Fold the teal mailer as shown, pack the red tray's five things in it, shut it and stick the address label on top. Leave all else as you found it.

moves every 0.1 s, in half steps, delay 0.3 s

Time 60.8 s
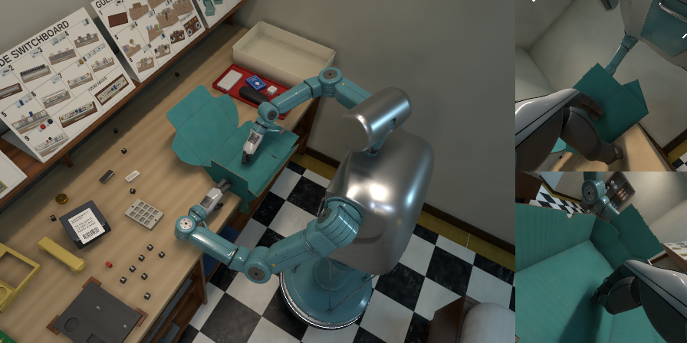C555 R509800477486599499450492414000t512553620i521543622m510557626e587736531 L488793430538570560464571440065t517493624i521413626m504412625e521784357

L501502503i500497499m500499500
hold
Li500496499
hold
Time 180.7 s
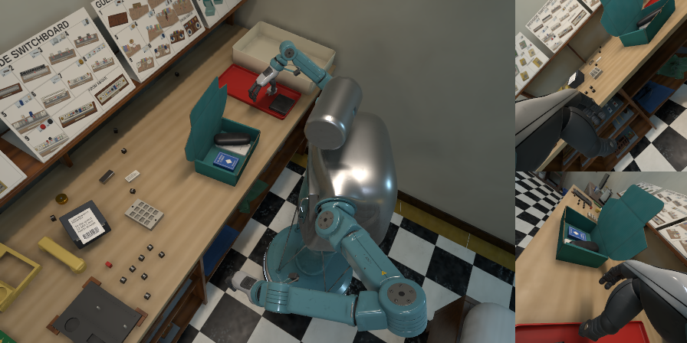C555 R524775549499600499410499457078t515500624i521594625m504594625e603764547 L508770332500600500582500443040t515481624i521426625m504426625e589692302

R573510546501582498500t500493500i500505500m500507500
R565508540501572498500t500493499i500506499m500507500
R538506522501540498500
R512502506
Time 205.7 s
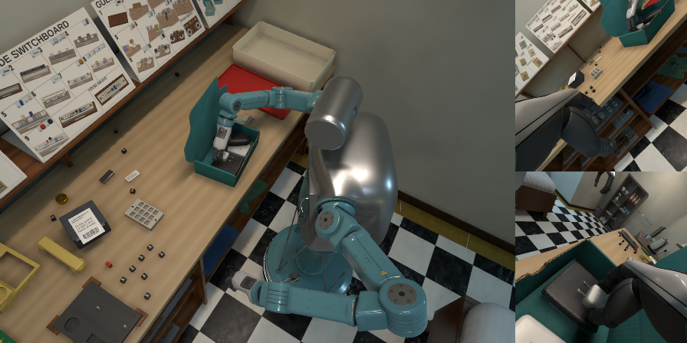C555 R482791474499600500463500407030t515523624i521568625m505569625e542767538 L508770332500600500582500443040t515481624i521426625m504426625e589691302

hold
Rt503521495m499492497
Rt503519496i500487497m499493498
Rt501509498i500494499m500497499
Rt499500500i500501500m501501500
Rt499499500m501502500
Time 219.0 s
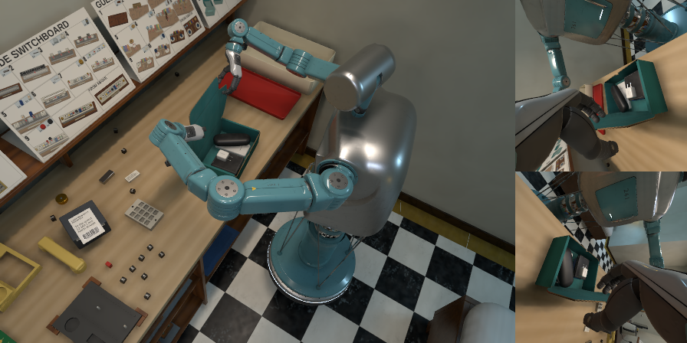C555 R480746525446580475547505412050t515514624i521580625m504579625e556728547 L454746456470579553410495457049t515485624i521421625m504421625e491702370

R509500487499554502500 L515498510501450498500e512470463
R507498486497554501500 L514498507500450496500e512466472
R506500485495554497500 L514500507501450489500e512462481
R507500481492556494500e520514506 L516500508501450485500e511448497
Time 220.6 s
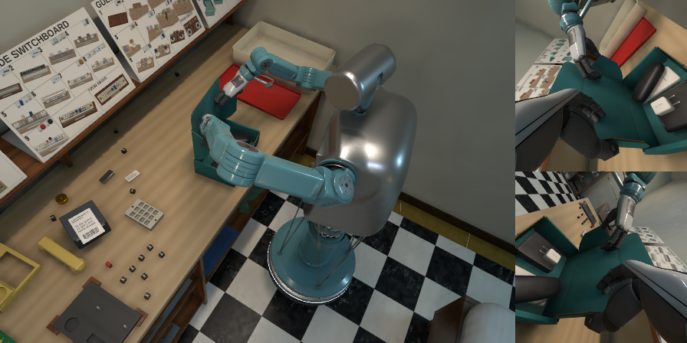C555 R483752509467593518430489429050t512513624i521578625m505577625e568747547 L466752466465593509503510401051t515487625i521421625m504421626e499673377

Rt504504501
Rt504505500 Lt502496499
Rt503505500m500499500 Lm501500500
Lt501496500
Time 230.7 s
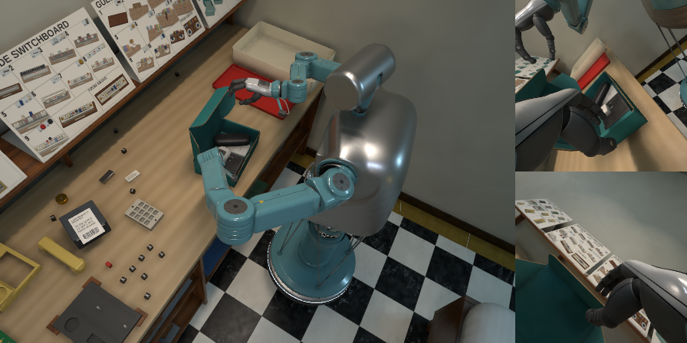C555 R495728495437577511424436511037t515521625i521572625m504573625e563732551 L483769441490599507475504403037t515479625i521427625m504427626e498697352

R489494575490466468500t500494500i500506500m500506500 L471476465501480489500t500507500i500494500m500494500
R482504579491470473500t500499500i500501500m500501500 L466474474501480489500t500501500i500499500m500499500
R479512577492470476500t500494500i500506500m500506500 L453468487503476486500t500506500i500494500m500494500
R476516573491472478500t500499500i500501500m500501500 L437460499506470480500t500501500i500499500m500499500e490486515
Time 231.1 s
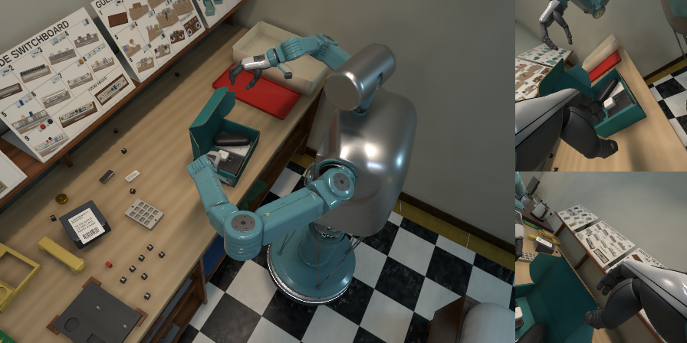C555 R497724509463592490408462490044t515517625i521577625m504577625e579721565 L477763431498600509490508401046t515483625i521423626m504422626e503699343

R473524562492474480500t500494500i500505500m500505500 L421454518506466479500t500504500i500496500m500496500
R470534550496476482500t500498500i500501500m500501500 L412450536506464480500
R466548536498482486500t500497500i500503500m500503500 L421454549505468482500
R461560523498486490500t500499500i500501500m500501500 L434460558504474484500e467482573
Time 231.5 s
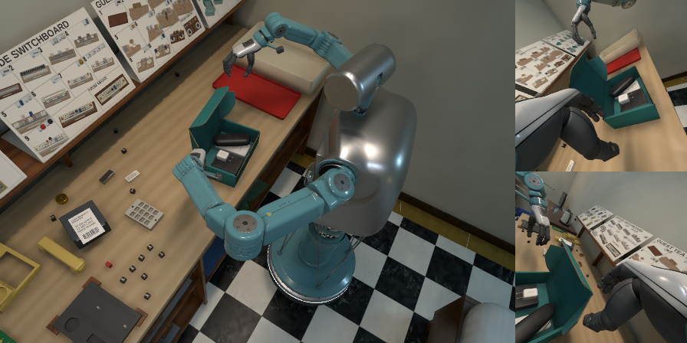C555 R493726524483596478407478471053t515513625i521581625m504581625e583719567 L466755430508599512511511401054t515488625i521418626m504418626e504698342

R458568512498488490500 L457474570503484490500e474482572
R458566508497490492500 L480486578
R471544503500494496500 L496496552500498500500
R490518502 L499500520
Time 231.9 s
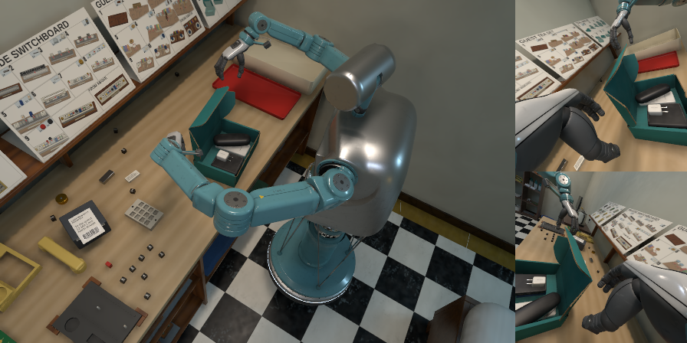C555 R486737531497597474410486459058t515510625i521583625m504584625e575721563 L450746441519597518533511406058t515490625i521416626m504416626e497695356

hold
hold
hold
L500500500
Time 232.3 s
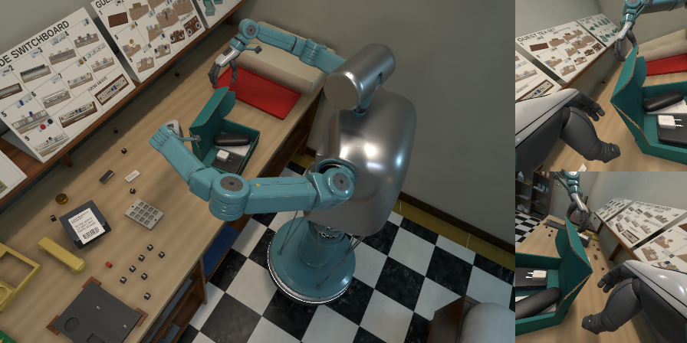C555 R481745532501596474411489456058t515510625i521583625m504584625e569723559 L449745450519596518535511407058t515490625i521416626m504416626e493693366

R497506489 L505506507
R489520469501500498500 L513520527498500499500
R483532455 L518532543
R482534452501498498500 L518536548499498497500
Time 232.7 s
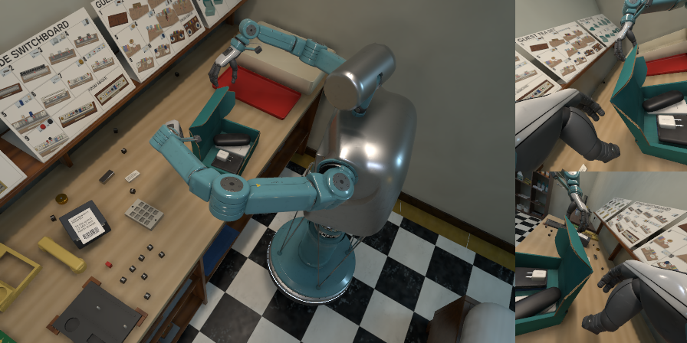C555 R481745532500597474411488456058t515510625i521583625m504584625e569723559 L449745450519596519535511407058t515490625i521416626m504416626e493693366

R491528455500500500500 L523528539501496498500
R511516461496508507500 L533516519505494503500e505488489
R526504466495512513500 L542504506512490508500e512474468
R534500468494514512500e528514516 L546498501514488507500e516470465
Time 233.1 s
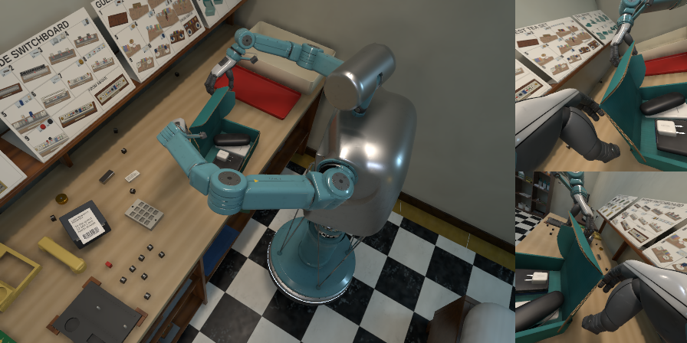C555 R478751522502597474411490455058t515510625i521583625m504584625e566726556 L453751459520596518536510407058t515490625i521416626m504416626e492695370

R531504466492514512500e543516522 L545502505513488505500t501500500
R523504464491516513500 L541504512514484503500
R524508467492514516500t502501500 L542508510517486506500t502499500
R532512473497506523500 L544510498519496516500
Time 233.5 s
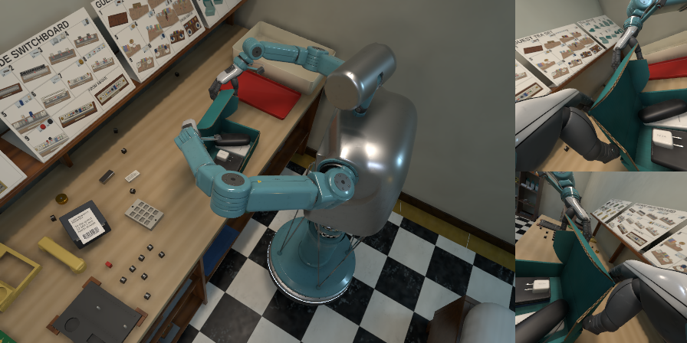C555 R482753516494596472409483462059t514510625i521584625m504584625e572730559 L460753461515596525541517411059t514490625i521416626m504416626e494690366

R540518480502500530500t502502500i500498500m500499500 L543516486519502523500e511480492
R540520483504496531500t502506500i500496500m500497500 L538520483519502525500t503499500e502514474
R540524484504494531500t502507500i500495500 L536524482518502527500e497538462
R539526486506494532500 L535526484517506529500e495554457
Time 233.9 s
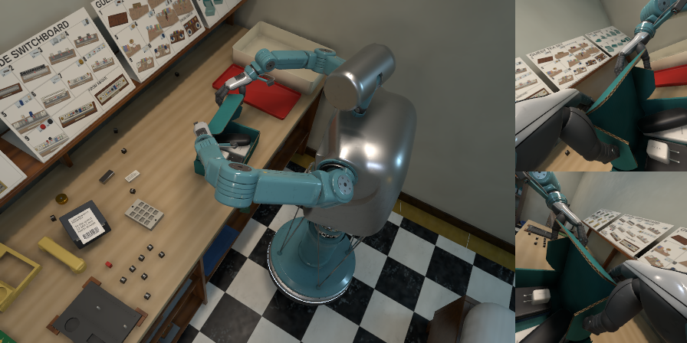C555 R488754509475592469410466471059t514510625i521584625m504584625e582735563 L470754462504592539545534417059t514491624i521416626m504416626e497680367

R536530487506494532500t501503500 L535528484518508527500t502499500e495570457
R533532488506492532500t500501500i501497500e533514497 L532532485518508527500e498578456
R532534490506492532500e553526493 L530534486518508527500e503584459
R531538491507492530500t500500499 L527536487518508527500e507588465
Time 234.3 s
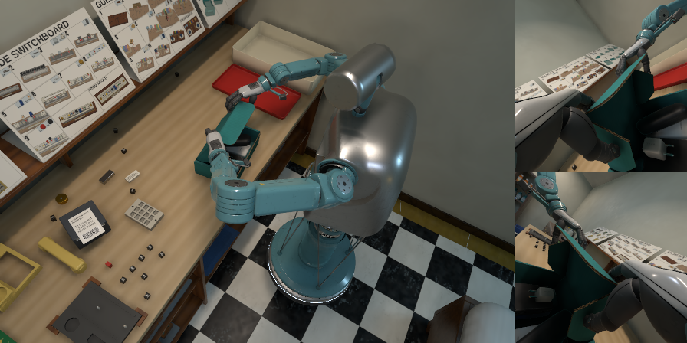C555 R496759506455585472422447466054t514513625i520583625m504581626e596740565 L477759459487585551534553422059t515490624i521416626m504416626e497686359

R526530493507494526500i500498500 L522528489515506523500e508570475
R513518496504496513500t501500500i500498500 L513516493e506534485
hold
hold
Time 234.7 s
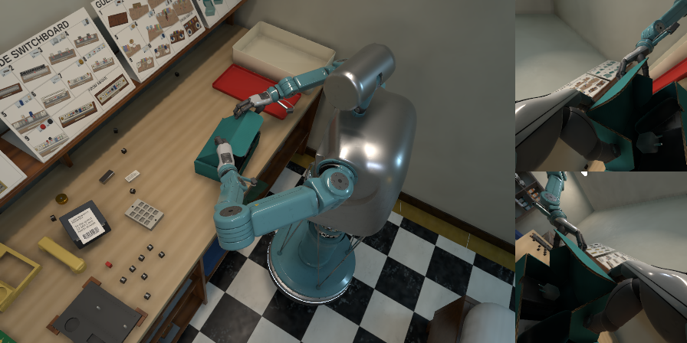C555 R502766504438573472438432460056t514511624i521583626m504581626e608746563 L483766456474573563517568428059t516490624i521416626m504416626e498704351

Rm500501500
R500492509t500501500i500499500 Lt501498500
R501472525t500500499i500499500m500499500
R500450531500508491500t500499500i500501500m500501500
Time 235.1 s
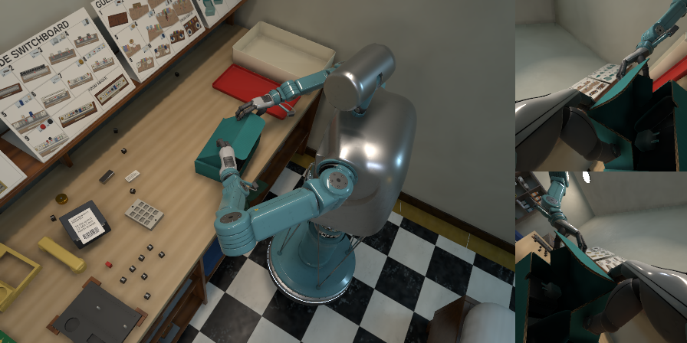C555 R503767503435571473441431458057t514510624i521583626m504581626e610747563 L484767456472571564515569429059t516490624i521416626m504416626e499708349

R496436521498522474500t500496500i500504500m500505500 Li500501500
R494430508499536459500i500505500m500506500e456502498 Lt501499500
R492430503499544450500t501498500i500503500m500505500e417496496
R490438493498548447500t501499500e378490484 Li500502500
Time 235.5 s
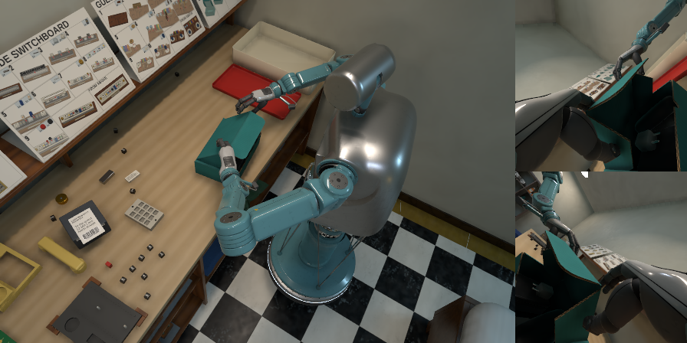C555 R503760508438575475436434461057t514510624i521583626m504581626e610742565 L484767456472571564515569429059t515490624i521416626m504416626e499708349

R490464468499548445500e347490462
R487488442501548446500e331486436 Li501502500
R485508425501548446500e334478413 Lt500500501
R484518413499546445500e352458404
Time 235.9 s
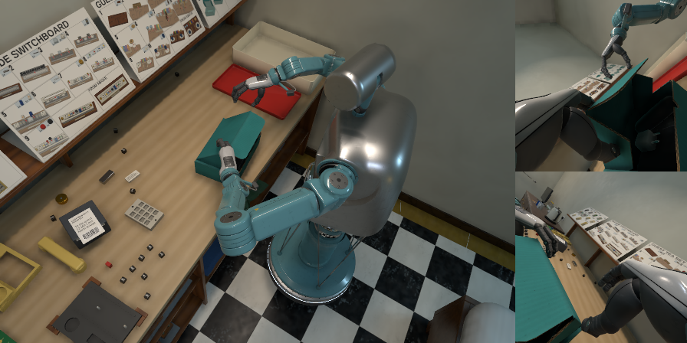C555 R502747507464593489408463488065t515507624i521587626m504587625e594741564 L484767456472572564515569429058t515489624i521416625m504416626e499708349

R484522409499546445500e374436404
R486518426501540454500e410436418 Lt501500500i500502500
R493510461503522477500e456464455 Lm500501500
R498504490501506494500e490490488 Lt501494499i500505500m500503499
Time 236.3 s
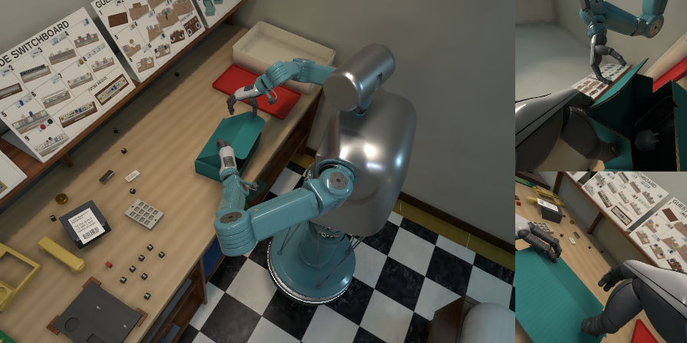C555 R500749491501600494403502522065t515506624i521587626m504587625e559736547 L484767456472572564515569429059t515490625i521416626m504416626e499708349

Lt501488499i500508500m500505499
hold
Lt501492500i500507500m500504500
Lt500497500
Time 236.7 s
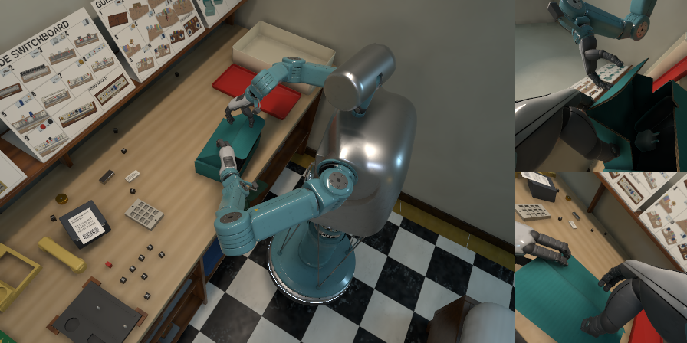C555 R499751483516598494409518536065t515506624i521587626m504587625e547727536 L484767456472572564515569429057t515489625i521417626m504418625e499708349

Lt500501500i500505499
hold
R505514498e503498508 Lt500501500i500503500m500499501
R513538496500502500500e509494518 Lt501501500m500499500
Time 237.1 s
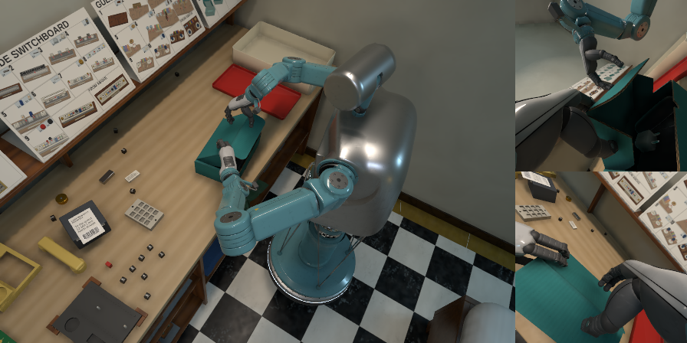C555 R499751483516598494408517536065t515506624i521587626m504587625e548727536 L484767456472571564515569429048t515484625i521418626m504422625e499708349

R513544496501502503500e511494519 L489490490e512502481
R508534497502502505500e509496514 L473474475499502502500m500499500e527506456
R503520499502500505500e505498507 L463478485490508502500i500502500e521506468
Ri500501500 L461496514479516502500t500502500i500497500m500496500e495498511
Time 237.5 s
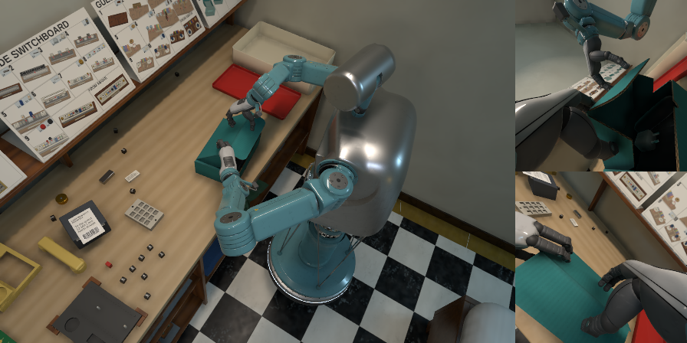C555 R501756483516599494409517537065t515506624i521587626m504587625e548727538 L484767456472572564515569429051t514486624i521418626m504422625e499708349

L465508538471522503500t500503500i500496500m500495500e476494537
L476508535478518504500e481510533
L488504514490508502500t500502500
Rt501502501
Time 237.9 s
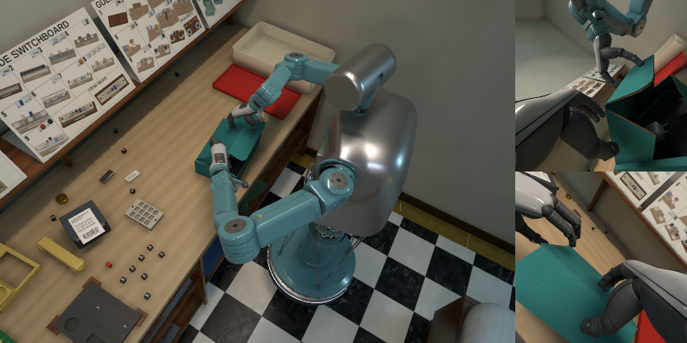C555 R502759483513599495408514537067t515505624i521587626m504588625e550726540 L477764455476578558507561421053t515487624i521419626m504419625e501708345

hold
Rm501499500
R500500500t500501500 L495504506496502500500e499512502
Rt500505500i500497500m500498500 L485508517486508502500e496544512
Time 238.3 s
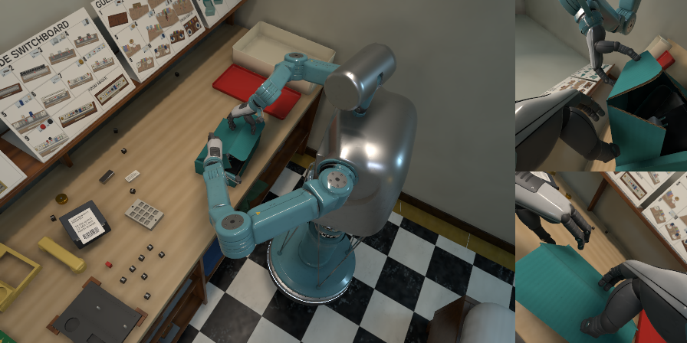C555 R502759483513599495408514537067t515505624i521588626m504588625e550726540 L474765458479582554502555417058t515489624i521417626m504417625e499710349

Rt500506500i500496500 L477510527480514503500e491550527
L477510531479516502500e483528541
Rt500506500i500497500m500497500e500490504 L475510532478516504500
Ri500497500m500497500 L475510532476516503500
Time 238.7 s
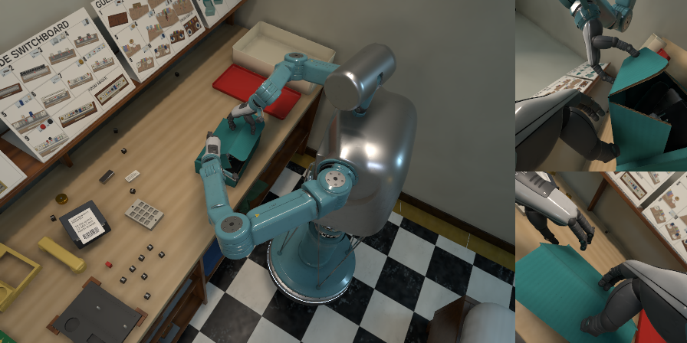C555 R502759483513599495408514537065t515507625i521587626m504588625e550726540 L472766461480585549498549413058t515490624i521417626m504416625e498714350

R499504502501502503500t500504500 L470512536473518504500
R495512504503500511500t500502500e504492506 L461518550463524506500
R490520506507500517500t500501500i500499500e506496510 L456524565456530507500
R485526508505500516500i500501500e506506505 L466536566459528506500
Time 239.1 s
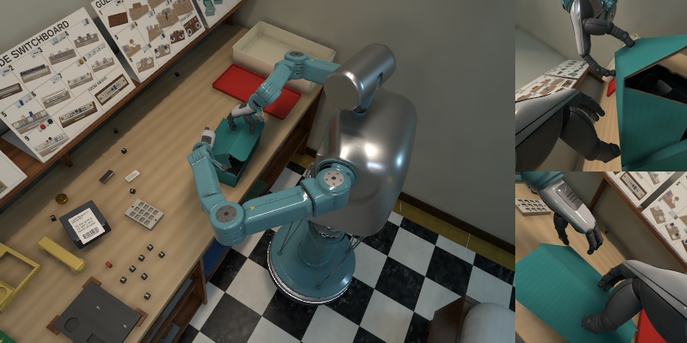C555 R501759483513599495408514537060t515510625i521584625m504586626e550725540 L467769467484592535485533407058t515490624i521417626m504416625e494719360

R482530509503500511500t500501500 L483554554470520505500
R485534508505500512500 L501562538482510504500
R493536505507500517500t500502500 L515562523492504503500
R503538499509500522500t500501500i500503500m500503500 L515544510
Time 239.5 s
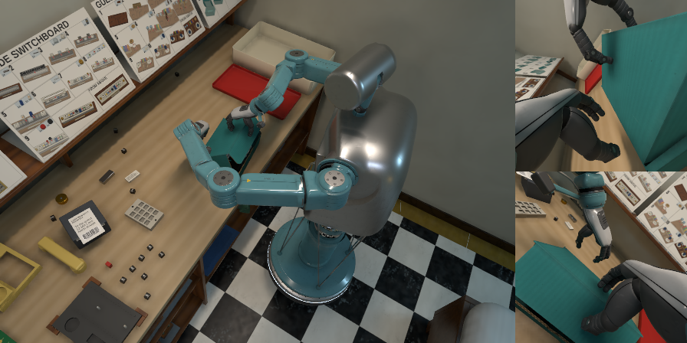C555 R499763484502600499407503538061t515508625i521583625m504584625e551724541 L460776479485598511465505407058t515490624i521417626m504416625e490718388

R511540497512502529500t500502500m500503500 L507520504
R516540495513502531500m500503500 Li501499500
R520536492514500534500t500505500m500501500
R515526492511500526500e501520489
